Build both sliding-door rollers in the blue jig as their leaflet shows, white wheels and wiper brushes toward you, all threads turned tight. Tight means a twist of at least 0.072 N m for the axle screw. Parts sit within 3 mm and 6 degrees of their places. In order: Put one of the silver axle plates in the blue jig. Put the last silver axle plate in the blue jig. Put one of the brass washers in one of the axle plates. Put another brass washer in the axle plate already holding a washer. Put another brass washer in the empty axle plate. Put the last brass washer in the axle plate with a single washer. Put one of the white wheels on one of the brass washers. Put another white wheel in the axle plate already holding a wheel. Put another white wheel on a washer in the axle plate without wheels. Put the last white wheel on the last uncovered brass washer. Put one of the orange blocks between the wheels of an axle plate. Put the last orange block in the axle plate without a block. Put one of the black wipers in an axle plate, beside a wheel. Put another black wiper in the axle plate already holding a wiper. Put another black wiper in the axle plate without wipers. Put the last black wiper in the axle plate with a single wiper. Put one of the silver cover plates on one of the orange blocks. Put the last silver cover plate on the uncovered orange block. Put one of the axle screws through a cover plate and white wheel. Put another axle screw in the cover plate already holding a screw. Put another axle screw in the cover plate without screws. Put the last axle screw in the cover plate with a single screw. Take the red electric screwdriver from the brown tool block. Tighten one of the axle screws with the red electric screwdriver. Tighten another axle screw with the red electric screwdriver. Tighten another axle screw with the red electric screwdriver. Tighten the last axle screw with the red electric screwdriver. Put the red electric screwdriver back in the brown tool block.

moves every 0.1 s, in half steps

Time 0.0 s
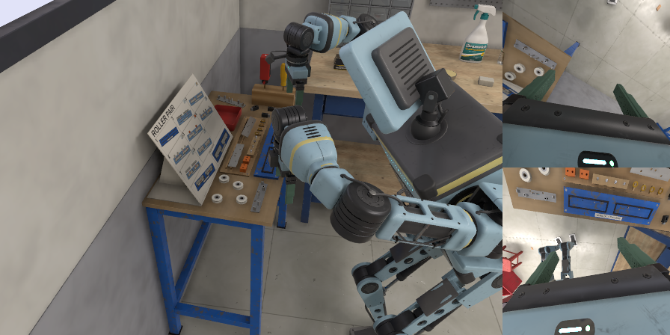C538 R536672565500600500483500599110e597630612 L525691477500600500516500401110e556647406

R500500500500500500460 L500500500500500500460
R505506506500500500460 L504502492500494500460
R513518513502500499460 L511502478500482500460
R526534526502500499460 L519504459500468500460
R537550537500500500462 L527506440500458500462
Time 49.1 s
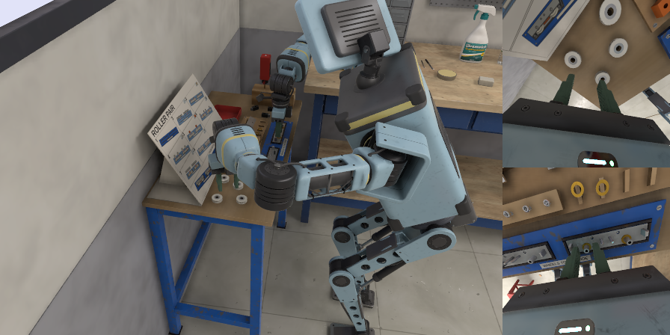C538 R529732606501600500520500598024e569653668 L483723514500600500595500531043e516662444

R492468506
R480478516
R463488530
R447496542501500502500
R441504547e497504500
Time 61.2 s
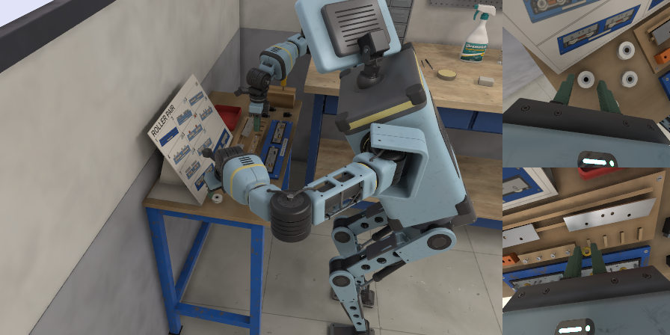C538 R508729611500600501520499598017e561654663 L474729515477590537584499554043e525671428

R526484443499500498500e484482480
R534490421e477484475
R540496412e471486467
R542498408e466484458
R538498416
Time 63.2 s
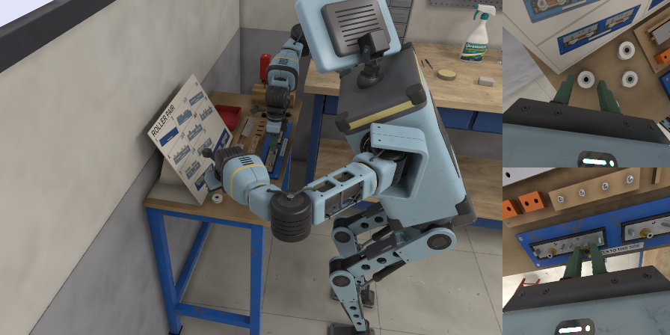C538 R523730578500600501520499598017e549650647 L474729515477590537584499554043e525671428

R498510501
R500510500
R500510500
R500508500
R500508500
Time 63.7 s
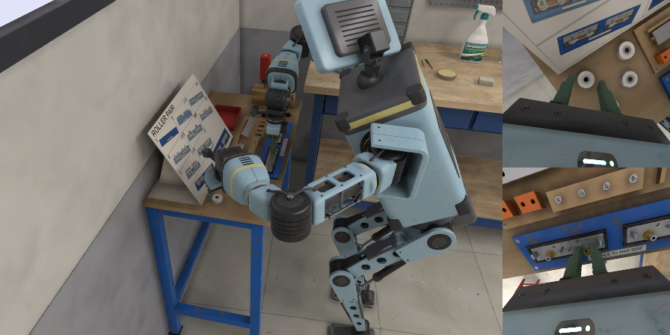C538 R523732579500600501520499598017e548652647 L474729515477590537584499554043e525671428

R500510500
R500510500
R500510500
R500510500
R500510500
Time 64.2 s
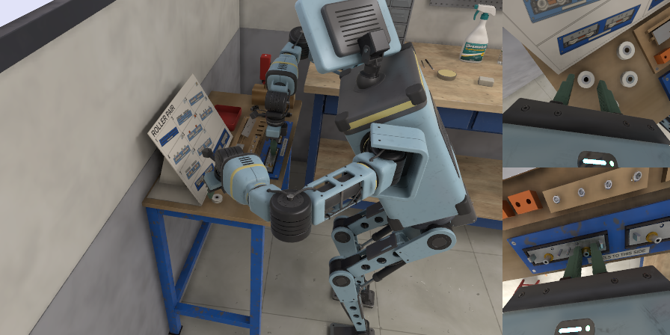C538 R523735579500600501520499598017e548653647 L474729515477590537584499554043e525671428

hold
R500502500
hold
hold
R500500500500500500510
R500500500500500500507
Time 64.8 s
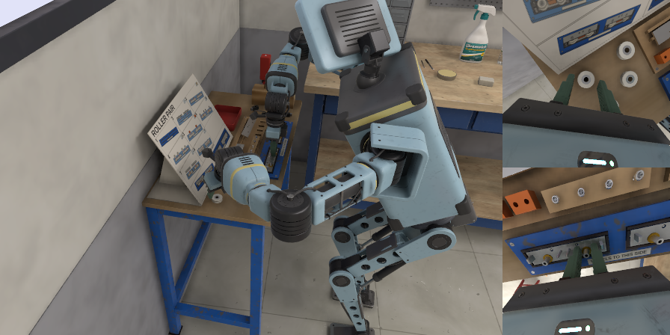C538 R523735579500600501520499598026e548654646 L474729515477590537584499554043e525671428

hold
hold
R500496500 L500506503
R500488500e501488494 L499516506
R500478500 L499524506
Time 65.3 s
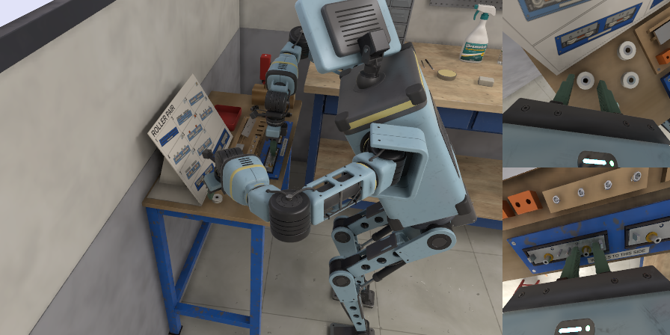C538 R523734579500600501520499598024e548653646 L474731516477590537584499554043e524672429

R500470500 L500526503
R498470501 L500524500
R497476502 L500516500
R493480508502506499520 L500508500
R488484517502518499500
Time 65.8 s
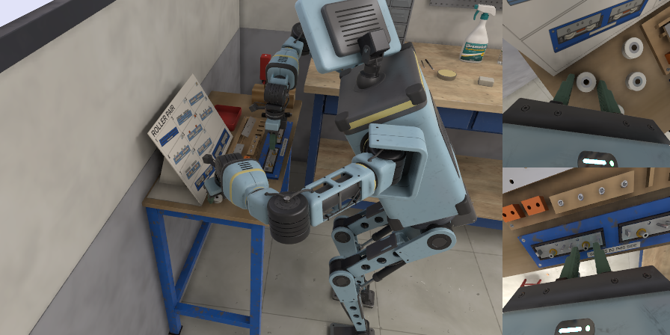C538 R522727580501600501523499597034e550649647 L474736516477590537584499554043e524674429

R483486529500534500500 L500500500498500501489
R477490539500550500500e518490519
R471492547500560500500e518492519
R463492553500562500500e518494519 L500500500
R459494558500562500500
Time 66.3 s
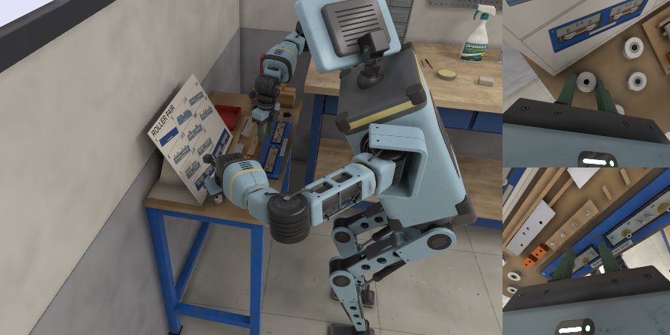C538 R514724591501600501566499575044e554647652 L474736516476590536584500554035e524674429

R461494560500560500500
R462494561501560502500 L500492500
R462494558501560502500 L500476500
R461494560500560500500 L502462503
R461494560500562500500e509496508 L505456509e498476501
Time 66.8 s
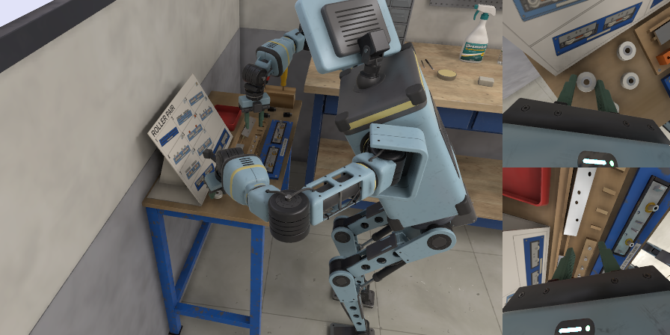C538 R504723608501600501596499527044e558648657 L474730517476590536584500554035e524672429

R462494558500562500500 L511460520e495476507
R463492556501560502500 L521468532e492482512
R466496553501560502500 L532480549500504500500e483490527
R469498545500560503500 L541490570502514499500e476496537
R476500537498554501500 L551498582502522499500e472498545
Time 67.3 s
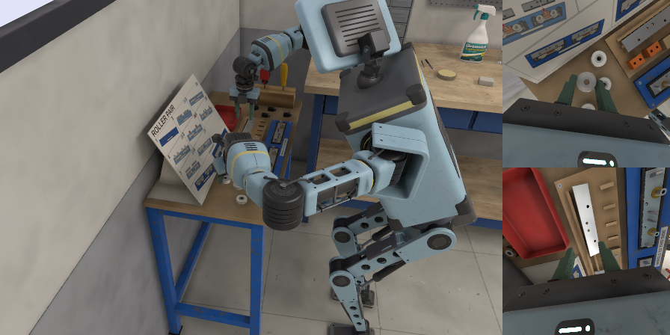C538 R494722621500600501596500471044e559648658 L482724530479590538587500548035e520668435

R480502529500542500500 L556498589500524500500
R486506521500526500500 L557498590500522500500
R490508513 L558500595500524500500
R495508509 L557500593501524502500e473498575
R498508504 L558500592501524502500e477496580
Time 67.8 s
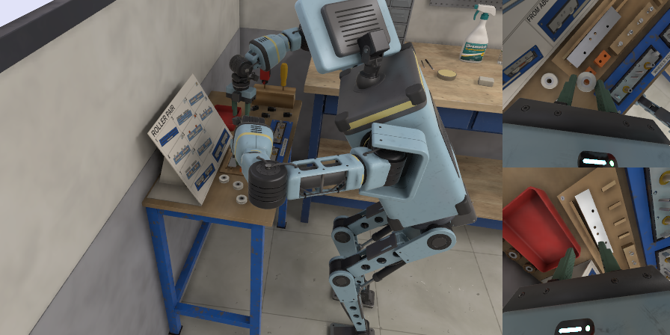C538 R491723625501600500590500456044e558649658 L497724555487590541596501528035e512668453

L558500592502524499500e480500580
L558500592502522499500e483502585
R500500500 L557498590500522500500
L558496592500524500500
L557502590500524500500
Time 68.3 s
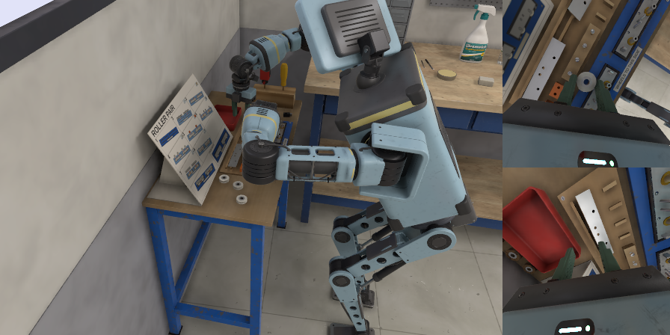C538 R491724625501600501590500456044e558649658 L512724579497590543600500507035e508669476

L557500590501524502500
L556498589503522500500e510502589
L555500584502522499500e515500586
L547502572500524500500e517506579
L539504558500524500500
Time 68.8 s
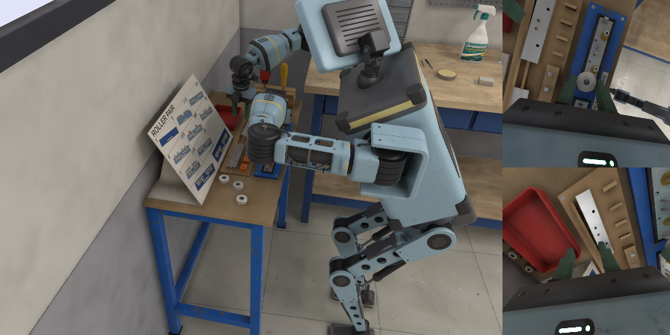C538 R491724625501600501590500456044e558649658 L526724601507590543599500485035e510670500

L527506540500518500500
L516510526
L508512514
L504512505
L500508500
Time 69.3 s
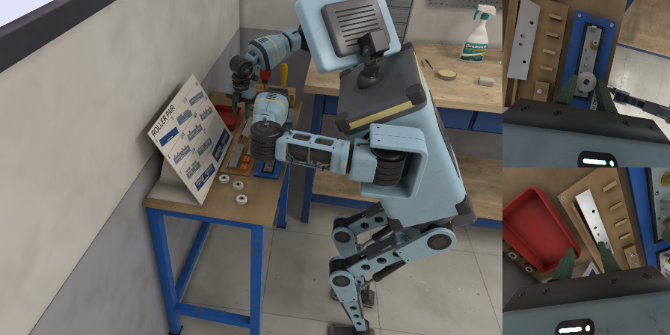C538 R491724625501600500590500456044e558649658 L529727606509590542598500479035e512672507

hold
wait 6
L500502500
L506502501503500500500
L507502499
L503502500
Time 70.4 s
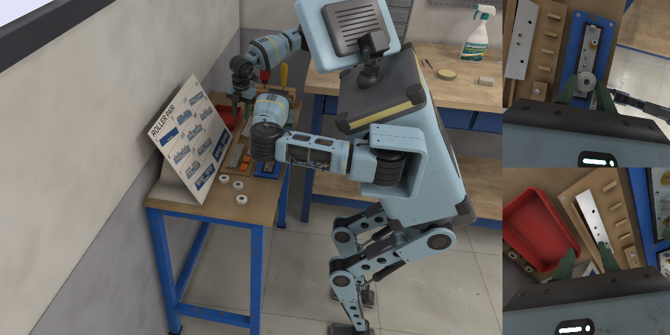C538 R491724625501600500590500456044e558649658 L530728606509590543598500479035e512673506

L500504500
L500506500
L500506500
L500508500
L500508500
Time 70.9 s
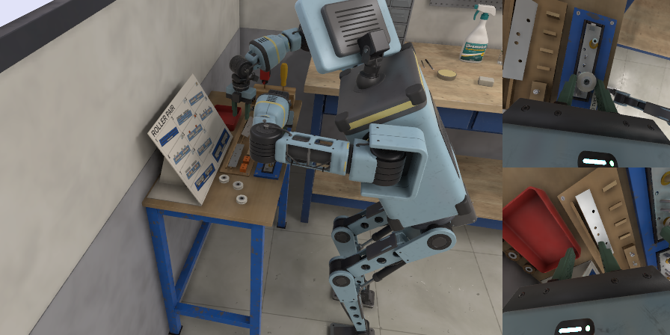C538 R491724625501600500590500456044e558649658 L530729606509590543598500479035e512674506

L500510500
L500508500
L500508500
L500508500
L500510500
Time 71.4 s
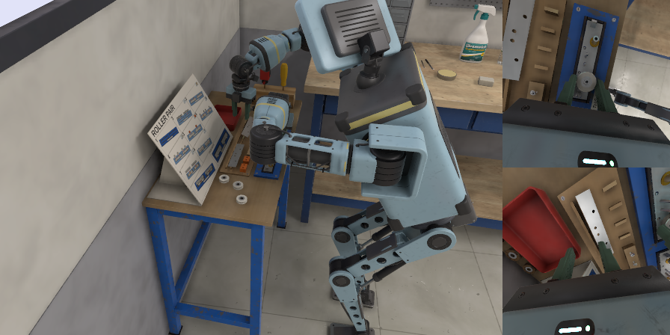C538 R491724625501600500590500456044e558649658 L530731606509590543598500479035e512675506

hold
hold
L500500500
hold
hold
L500500500500500500510
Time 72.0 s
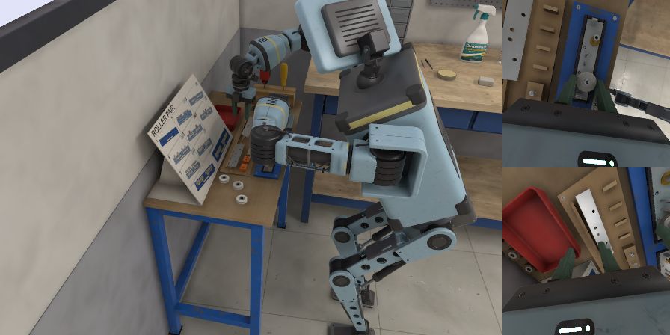C538 R491724625501600500590500456044e558649658 L530732606509590543598500479035e512676506

L500500500500500500507
hold
hold
R498500491498500501500 L500494500
R496502475497500502500 L502480499
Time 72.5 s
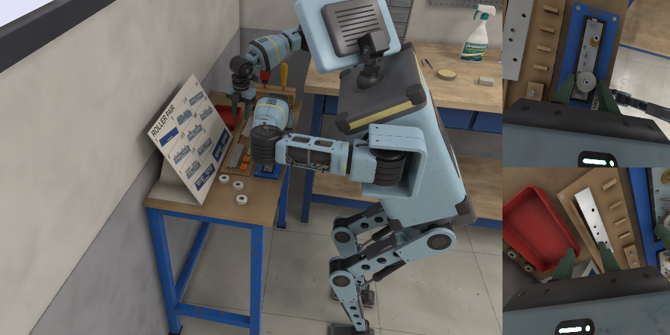C538 R491724624500600500590500456044e558649658 L530731606509590543598500479042e512675506

R493502452494500502500 L501472492
R488504430493500503500 L501472479
R484504413493500503500 L502476458496496498500
R483504398493500503500e464498455 L506482434489488496500
R481504393491500505500e462498449 L507486413483482495500
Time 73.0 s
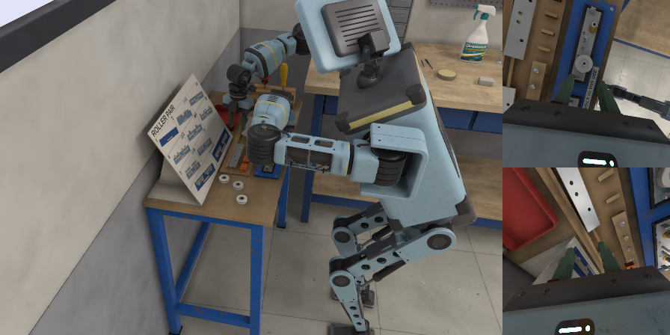C538 R488725602497600493590500456044e552650651 L531725595508592539599498485042e510671499

R482504391491500505500e463502448 L507490400482480497500
R482504394493500503500e464502442 L508492394482480497500
R481504393494500505500e463506438 L508492391482480497500e492470429
R482504394494500505500e466510438 L508490391482480497500e495470427
R482504391491500505500e468512434 L508490391480480498500e500472426
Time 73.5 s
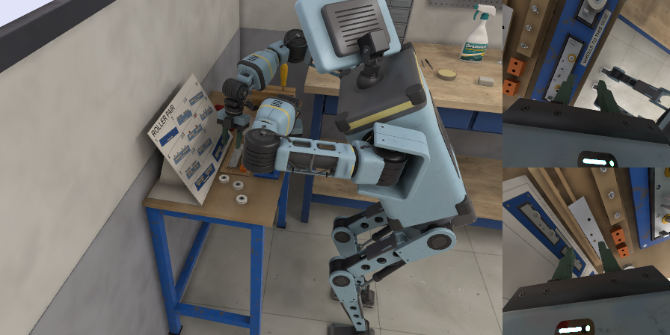C538 R483726574493599487590500456044e542651634 L533722567504597526600494504042e508663481

R481504393491500505500 L508492391480482498500e504470428
R483506393493500503500 L508492391482482499500e509474431
R484504400493500503500 L508492398480480501500
R486504412491500505500 L507494410480480501500
R486510432491500505500 L504500428480482501500
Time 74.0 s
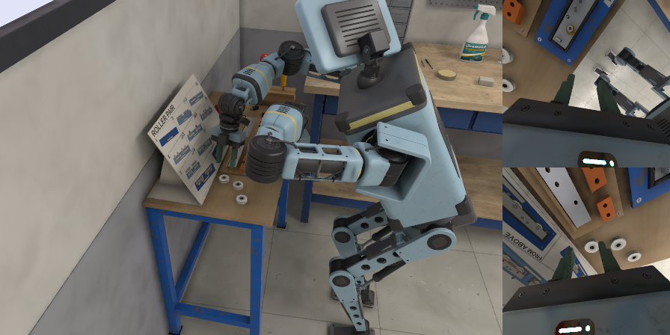C538 R479728548490597479590500456044e536655616 L536721541501600510597497523042e510657463

R490512452493500503500 L502506448478482502500
R495514471495500504500 L501510466483486501500
R497512487 L503510485
R498508494498500501500 L501508494497498500500
R499504498
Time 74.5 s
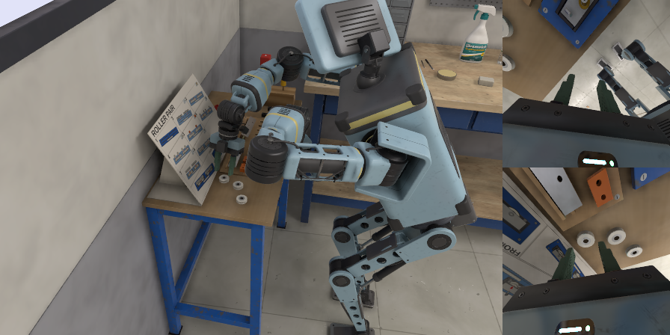C538 R478730542488596476590500455044e534659611 L536723534500600500595500531042e511656462

L500502500
hold
hold
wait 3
R500512500
R501524502
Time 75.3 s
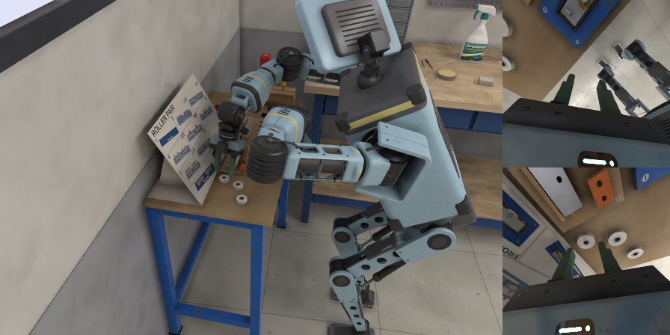C538 R478732542488596476590500456044e534659611 L536723534500600500595500531042e511656462

R503528500
R500524500
R500518500
R500514500
hold
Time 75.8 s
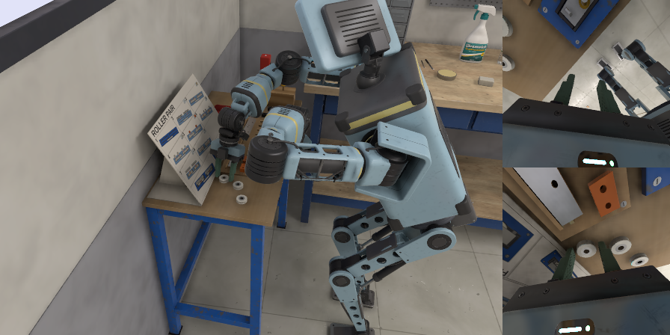C538 R478738542488596476590500456044e534663611 L536723534500600500595500531042e511656462

hold
R500500500500500500488
hold
hold
hold
R500496500
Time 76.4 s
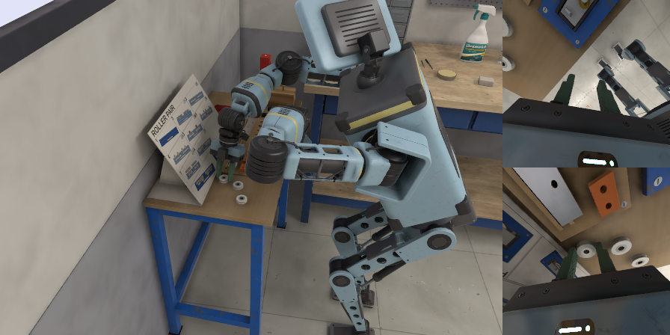C538 R478738542488596476590500456035e534663611 L536723534500600500595500531042e511656462

R500482500
R500468500
R505458506
R510456515
R519462531
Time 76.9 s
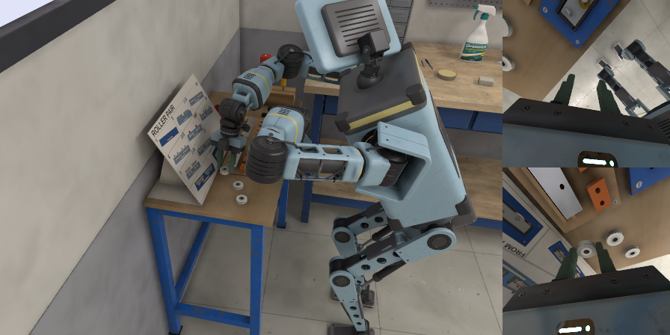C538 R480728544488596476590500456035e535658614 L536723534500600500595500531042e511656462

R532476546e518464555
R544488565500496500500
R555496579500492500500
R561500589500490500500
R562500591500492500500
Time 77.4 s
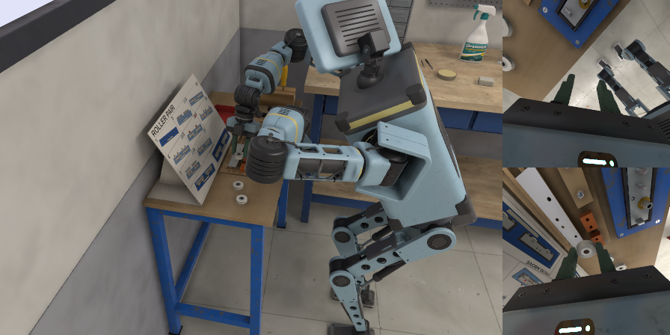C538 R491726561488596476591501460035e542651634 L536723534500600500595500531042e511656462

R564500592499492498500
R562500591500490497500e559492586 L497500500
R564502592502490499500e565490581 L485502494
R564500592502492499500 L472502487
R562500591500492500500 L451504478
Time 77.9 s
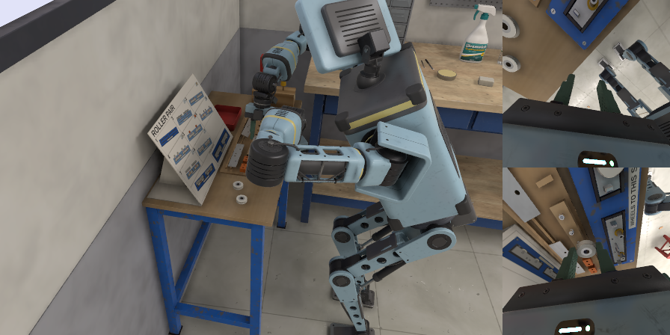C538 R510726589491596474595500467035e559649658 L532723533500600500595500531042e511656459

R562502594500490500500 L432506470e513502452
R562502594502490499500 L416508465
R562500594502490499500 L406508460
R561500589502492499500e598518555 L405510458
R556500583502492499500 L408510458
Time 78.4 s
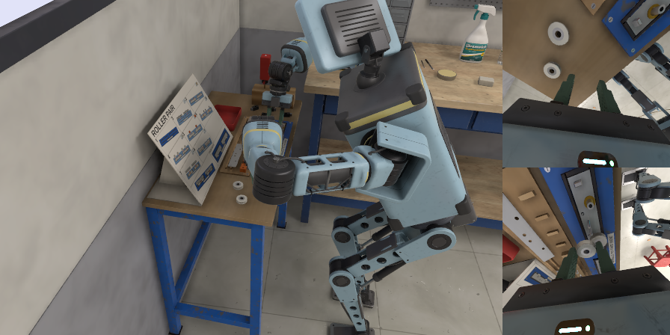C538 R526726613493596474597501475035e583654677 L508725523501600501595499531042e515659446

R546502571502490499500e580536536 L418510465
R538506557502492499500 L429512469
R524510540 L450516479
R514510524500498500500 L469518487
R509512511 L484514493
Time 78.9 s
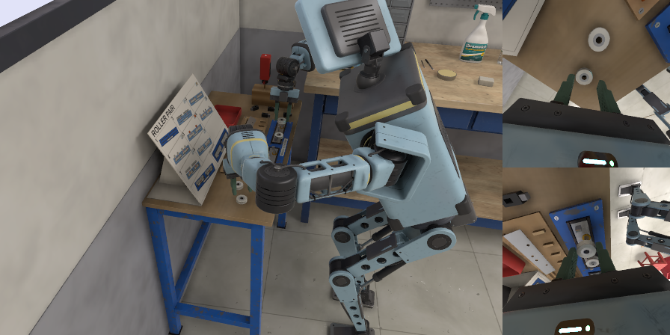C538 R534728625494596474598500480035e598661683 L494729516501600500595499531042e516663442

R502512503 L493510498
L499506498
hold
L500500500
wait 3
R500500500
hold
hold
R501502502
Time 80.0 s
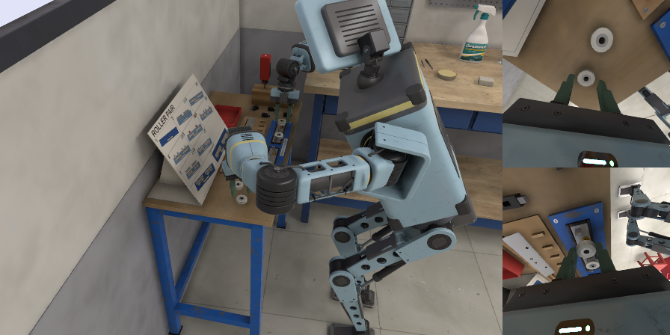C538 R534729625494596474598500480035e599661683 L494730516500600500595500531042e516663442

R503504500499500498500
R503506500
R502508499
R500508500
R500508500
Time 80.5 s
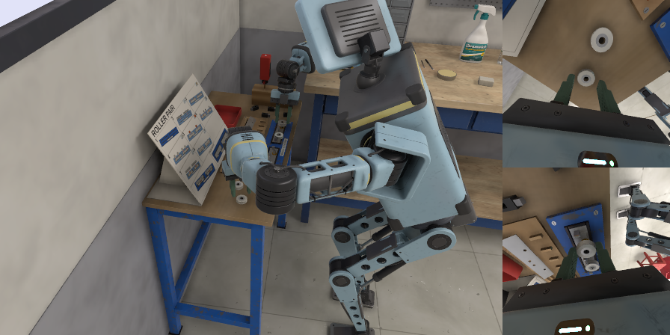C538 R534730625495596473598499480035e599662683 L494730516500600500595500531042e516663442

R500508500
R500510500
R500510500
R500508500
R500508500
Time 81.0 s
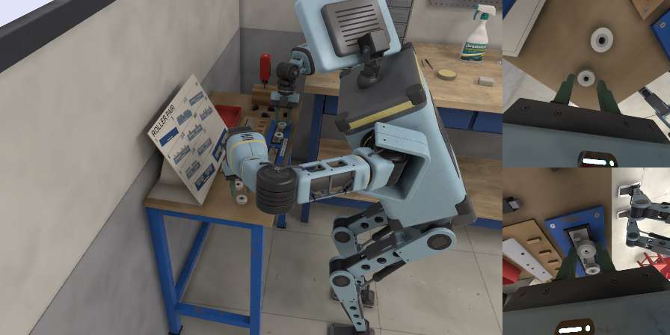C538 R534733625495596473598499480035e598662683 L494730516500600500595500531042e516663442

R500508500
R500506500
hold
hold
R501504502500500500508
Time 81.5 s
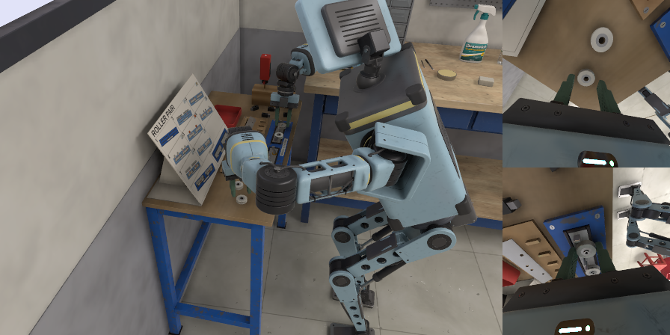C538 R534734625495596473598500480035e598663683 L494730516500600500595500531042e516663442

hold
hold
hold
R499492498 L502506499
R497478500 L503518495
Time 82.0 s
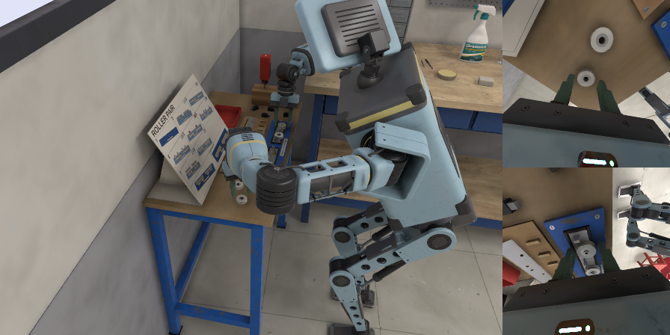C538 R534733625495596473598500480043e598663683 L494731516500600500595500531042e516664442

R491470505504500499500 L503526495
R479468512513500497500 L503526498e498506504
R456470522517500496500 L500524500
R434472532517500496500e440462476 L499518498
R422476537517498496486e433464471 L500510500
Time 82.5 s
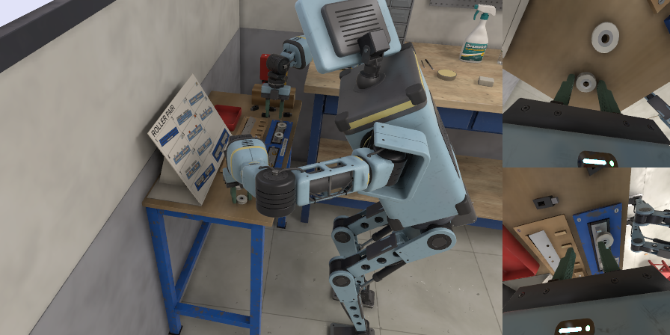C538 R523725630497599485598500480043e590657680 L494737515500600500595500531042e516666442

R423478536520498497500
R435488531520500497500 L500500500500500500490
R452496526519500498500
R470504517514500499500
R486508508507500499500
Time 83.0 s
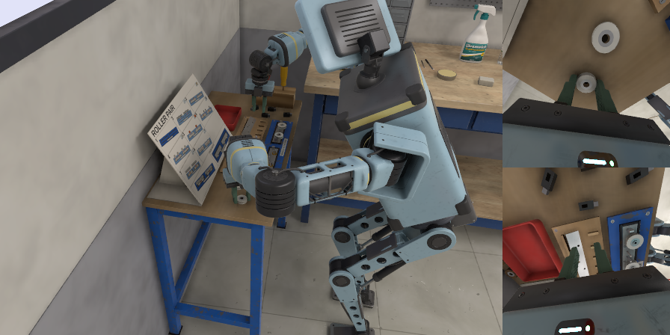C538 R510723637500600500598500481029e576652673 L494737515500600500595500531035e516666442

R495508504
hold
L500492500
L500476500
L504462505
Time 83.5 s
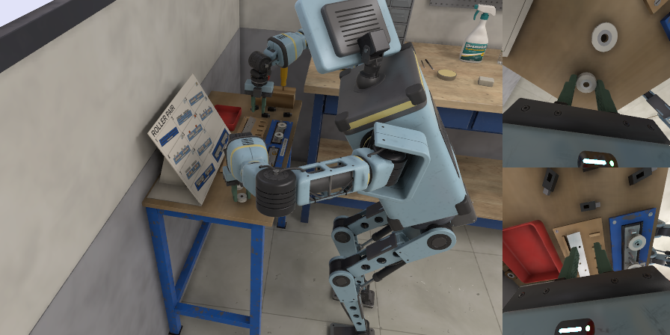C538 R509724637500600500598500481029e576653673 L494735515500600500595500531035e516665442

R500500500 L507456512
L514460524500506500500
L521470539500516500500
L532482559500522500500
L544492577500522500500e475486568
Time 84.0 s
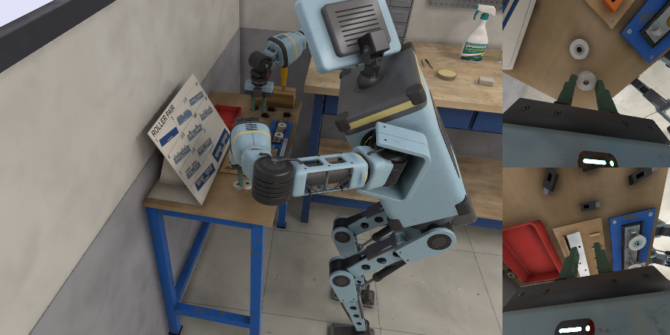C538 R509724637500600500598500481029e576653673 L499726524500600501598500522036e514661448

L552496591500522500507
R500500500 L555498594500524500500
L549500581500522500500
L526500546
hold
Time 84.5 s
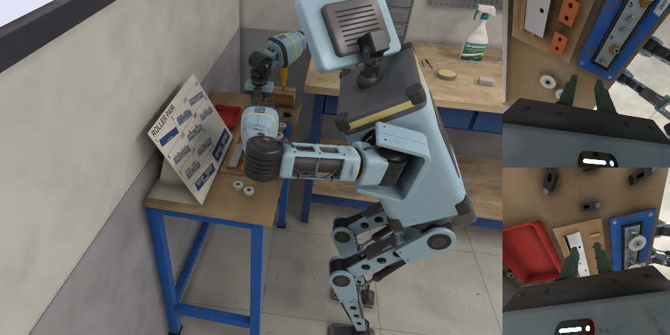C538 R509724637500600500598500481029e576653673 L511726544500600500600500504033e509660467

hold
hold
hold
L494500489500492500511
L484502474500484500500
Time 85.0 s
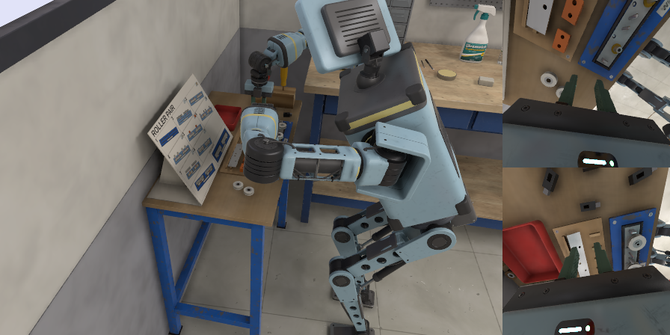C538 R509724637500600500598500481029e576653673 L510726543500600500600500508040e509660466

L474504454500482500500
L468504444500482500500
L465506441500482500500
L468510447500482500500
L476514460500482500500
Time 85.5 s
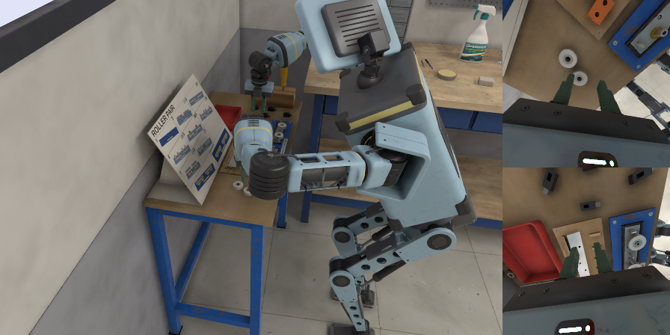C538 R509724637500600500598500481029e576653673 L502728529500600501597500525044e512662453

L484514474500484500500
L492514486499490498500
L496512495
L499506498
hold
hold
